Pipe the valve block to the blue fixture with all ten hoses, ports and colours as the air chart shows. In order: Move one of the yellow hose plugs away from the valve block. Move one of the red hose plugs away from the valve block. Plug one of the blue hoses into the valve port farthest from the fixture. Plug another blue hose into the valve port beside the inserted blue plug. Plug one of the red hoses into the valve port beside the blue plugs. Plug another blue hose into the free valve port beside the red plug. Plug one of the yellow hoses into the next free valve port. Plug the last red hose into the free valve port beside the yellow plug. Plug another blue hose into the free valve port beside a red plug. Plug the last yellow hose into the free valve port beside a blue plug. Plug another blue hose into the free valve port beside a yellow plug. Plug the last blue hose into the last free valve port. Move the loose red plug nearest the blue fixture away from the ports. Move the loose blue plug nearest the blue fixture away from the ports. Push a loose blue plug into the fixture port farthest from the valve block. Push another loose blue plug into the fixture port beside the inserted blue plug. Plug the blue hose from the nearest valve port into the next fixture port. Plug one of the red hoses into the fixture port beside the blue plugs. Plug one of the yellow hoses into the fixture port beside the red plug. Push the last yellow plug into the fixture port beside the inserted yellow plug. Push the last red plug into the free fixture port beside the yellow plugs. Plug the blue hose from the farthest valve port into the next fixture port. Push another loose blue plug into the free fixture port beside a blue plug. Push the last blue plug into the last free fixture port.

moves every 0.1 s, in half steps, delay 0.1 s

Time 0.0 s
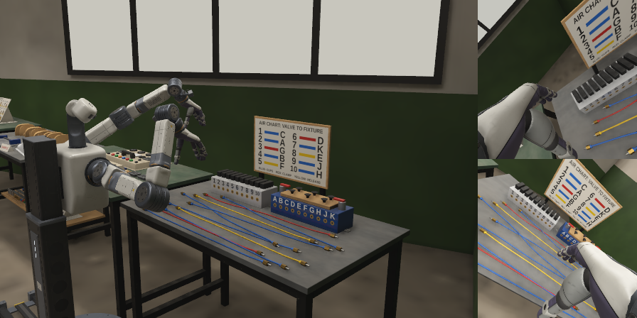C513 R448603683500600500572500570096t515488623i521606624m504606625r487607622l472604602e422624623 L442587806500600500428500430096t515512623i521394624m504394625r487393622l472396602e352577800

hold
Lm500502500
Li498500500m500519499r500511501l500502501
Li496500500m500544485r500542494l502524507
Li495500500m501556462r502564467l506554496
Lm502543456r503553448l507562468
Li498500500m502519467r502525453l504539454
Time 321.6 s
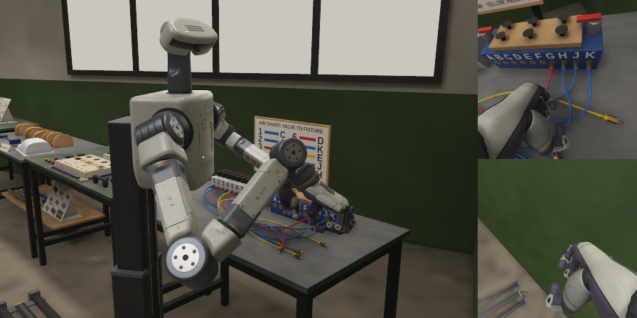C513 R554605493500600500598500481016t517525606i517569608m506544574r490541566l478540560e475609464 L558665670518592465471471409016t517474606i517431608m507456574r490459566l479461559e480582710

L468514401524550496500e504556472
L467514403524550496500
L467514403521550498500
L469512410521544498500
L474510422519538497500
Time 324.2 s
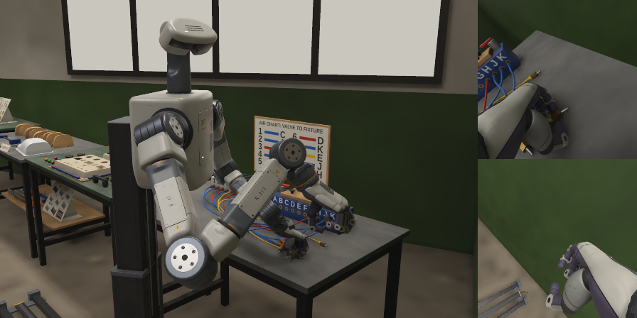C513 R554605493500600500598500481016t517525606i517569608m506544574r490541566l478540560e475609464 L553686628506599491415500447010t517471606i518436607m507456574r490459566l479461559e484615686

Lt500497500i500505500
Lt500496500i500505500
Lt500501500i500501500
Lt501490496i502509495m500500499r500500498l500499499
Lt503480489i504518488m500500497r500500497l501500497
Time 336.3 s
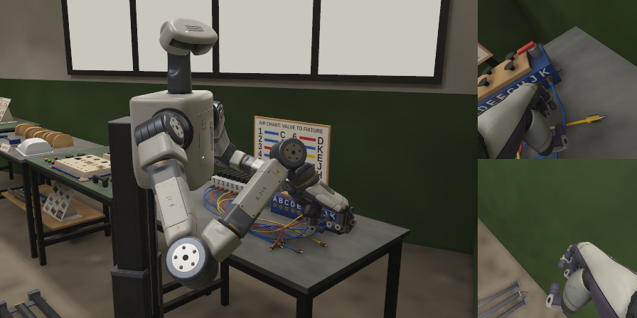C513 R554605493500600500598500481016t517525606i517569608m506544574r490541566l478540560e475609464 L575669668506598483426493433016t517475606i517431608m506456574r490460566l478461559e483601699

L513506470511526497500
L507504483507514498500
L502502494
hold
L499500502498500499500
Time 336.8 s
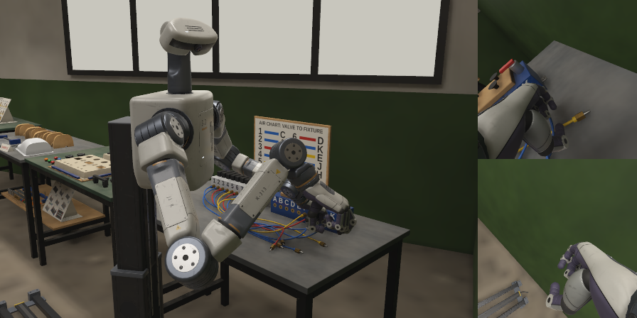C513 R554605493500600500598500481016t517525606i517569608m506544574r490541566l478540560e475609464 L578670661506600492415500448016t517475606i517431608m506456574r490460566l478461559e485603697

hold
hold
L509526482500502500500
L518550468
L518558466500504500500e518538459
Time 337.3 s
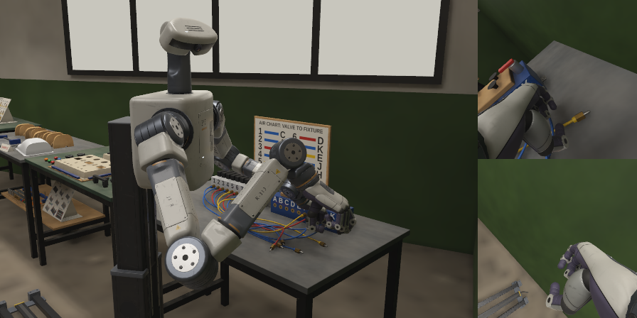C513 R554605493500600500598500481016t517525606i517569608m506544574r490541566l478540560e475609464 L578672660506599491414500449016t517475606i517431608m506456574r490460566l478461559e486604696

L515552477e515526469
L507544490
L501534498t501495500i501505500
L498520499500500500500
hold
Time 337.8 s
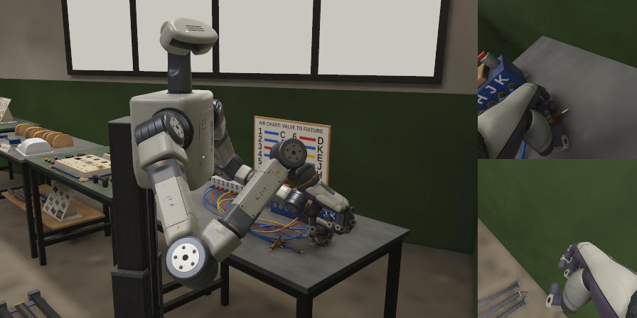C513 R554605493500600500598500481016t517525606i517569608m506544574r490541566l478540560e475609464 L581685655505599491413500450015t517474606i517432608m506456574r490460566l478461559e488612688

Li500504501
Li500504501
Lt500498501i500504501
Lt500497500i500505500
Lt500496500
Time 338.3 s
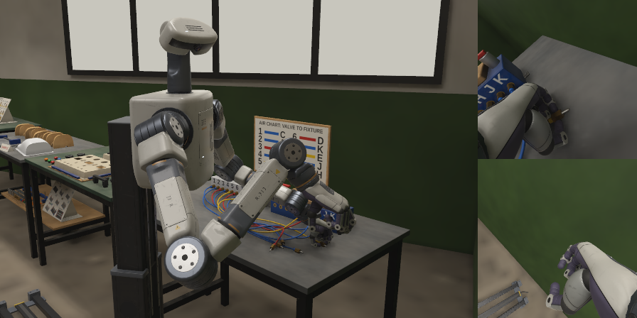C513 R554605493500600500598500481016t517525606i517569608m506544574r490541566l478540560e475609464 L581685655506599491413500450007t518470606i518438608m506456574r490460566l478461559e489612688

Lt501496498i501505498r500500499
Lt502485493i503514492m500500498r500500497l501500498
Lt503476485i505523484m500500497
Lt503474484i505524483m500500497r500500497l501500497
Lm500500497r500500497
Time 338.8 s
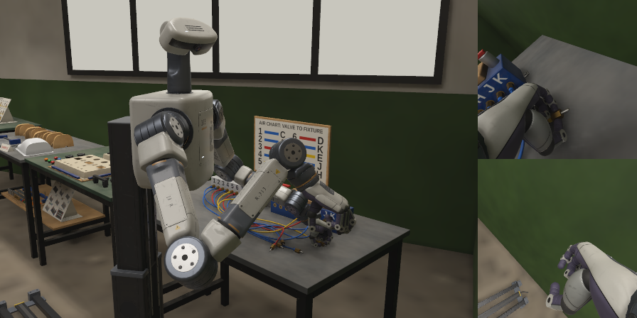C513 R554605493500600500598500481016t517525606i517569608m506544574r490541566l478540560e475609464 L581686655505599491413500450002t518466605i520443606m506456572r490460564l479461558e488612688

Lt504475484m500500497r500500497l500500498
Lt504475484m500500497r500500497l500500498
Lm500500497r500500497l500499498
hold
L501502502t504475483m500500497r500499497l500499498
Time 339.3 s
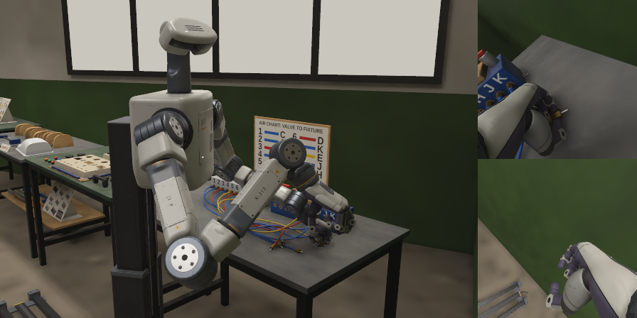C513 R554605493500600500598500481016t517525606i517569608m506544574r490541566l478540560e475609464 L581686655505599491413500450001t517465605i519443606m506456568r490460560l479460554e489612688

L501488502
L501472502500496500500m500500497l500499498
L499456502496484501500
L498446501491472502500m500499498r499499499
L493444509487462502500
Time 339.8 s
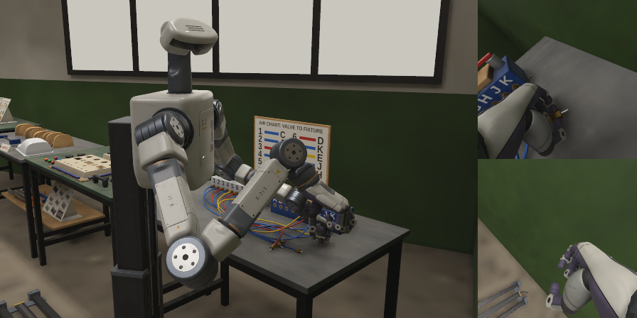C513 R554605493500600500598500481016t517525606i517569608m506544574r490541566l478540560e475609464 L581681655506599490416499446001t517465606i519442606m506456564r490459557l478459552e488611689

L489450518482454503500
L479468538482446503500r500498499l500500499e486500504
L470488554482444503500
L465500565482444503500
L464502567482446503500
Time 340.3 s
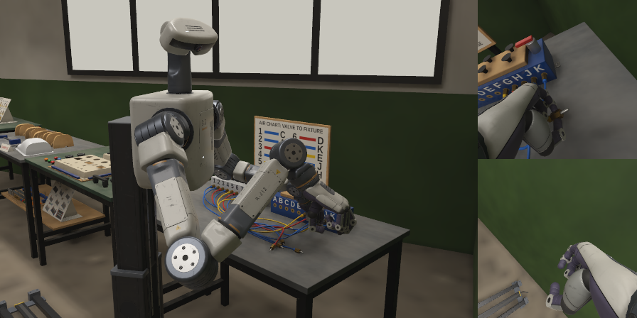C513 R554605493500600500598500481016t517525606i517569608m506544574r490541566l478540560e475609464 L577670662511597478447487416001t517465606i519443606m506455563r490457556l478458551e484611690

L462502568482446505500
L462502568482444505500t504474481i505524483
L462504568482444505500e471502500
L462504568482444503500e473502501
L462504568482444503500e474504497
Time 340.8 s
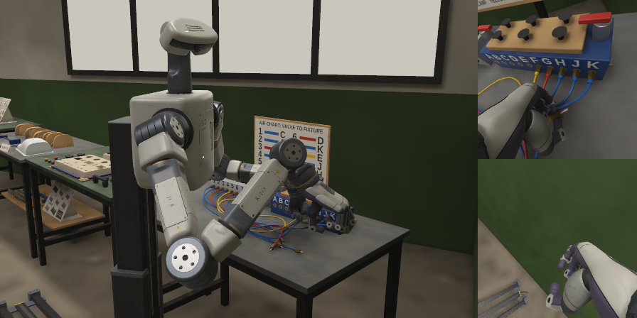C513 R554605493500600500598500481016t517525606i517569608m506544574r490541566l478540560e475609464 L568670680521593470495470405001t517465606i519443606m506455563r490457556l478459551e475612690

L460504568482444505500e475506493
L458502567482444505500e479506492
L461502566482444503500e482508491
L463504564484446504500e488508492
L470508562484452504500e496506493
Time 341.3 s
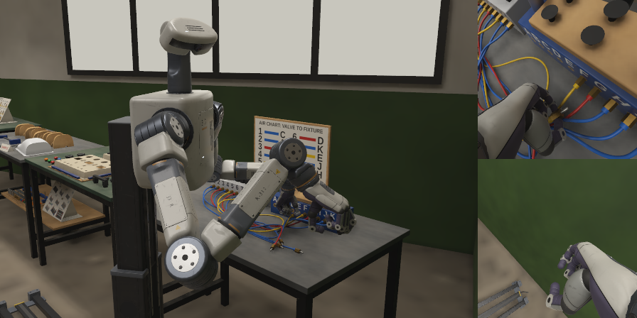C513 R554605493500600500598500481016t517525606i517569608m506544574r490541566l478540560e475609464 L558671697535588469543455422001t518465606i519443606m506455563r490457556l478459551e469614689

L494518557489466503500e516504496
L519528551493480502500e537500500
L533526545498490501500
L533518536499496502500
L523508521
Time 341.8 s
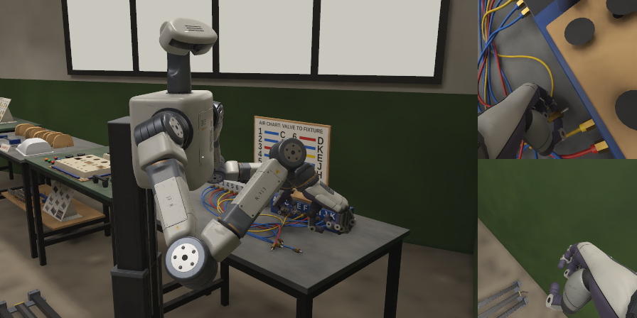C513 R554605493500600500598500481016t517525606i517569608m506544574r490541566l478540560e475609464 L558676712541586471564450442001t518465606i519443606m506455563r490457556l478459551e475614688

hold
hold
L499500502500500500500
hold
hold
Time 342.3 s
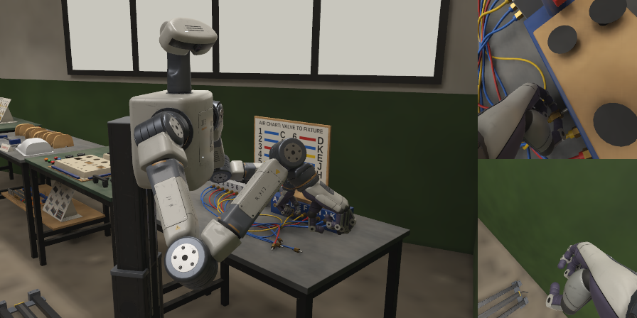C513 R554605493500600500598500481016t517525606i517569608m506544574r490541566l478540560e475609464 L561677714541587471565450442001t517465606i519443606m506455563r490457556l478459551e479614688

hold
hold
hold
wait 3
L504498501500506500500
L506498502499510502500
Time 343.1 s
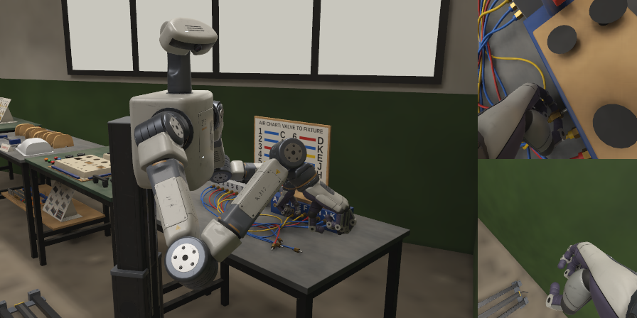C513 R554605493500600500598500481016t517525606i517569608m506544574r490541566l478540560e475609464 L561677714541587471565450442001t517465606i519443606m506455563r490457556l478459551e479614688

L507498504499508502500
L509500507
L508500509
L509498511
L511498512500500500500
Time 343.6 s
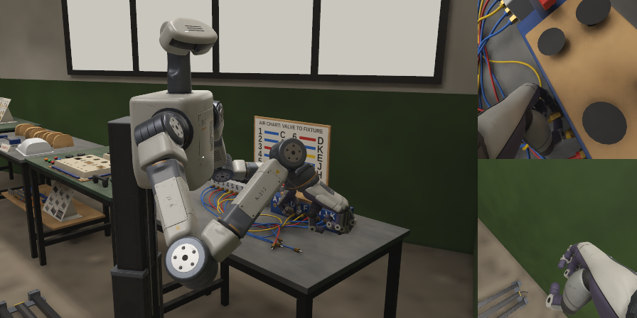C513 R554605493500600500598500481016t517525606i517569608m506544574r490541566l478540560e475609464 L562677715539587469563451440001t517465606i519443606m506455563r490457556l478459551e481613689

L514498510498498499500
hold
L507496504500500500500
hold
hold
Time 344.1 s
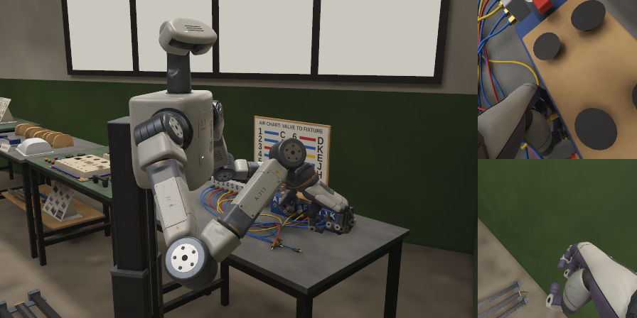C513 R554605492500600500598500481016t517525606i517569608m506544574r490541566l478540560e475609464 L564677716539587469564451441001t517465606i519442607m506455563r490457556l478459551e484613689

hold
hold
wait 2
L510498509486498484500
L515498513470494467500
L515496515460492459500
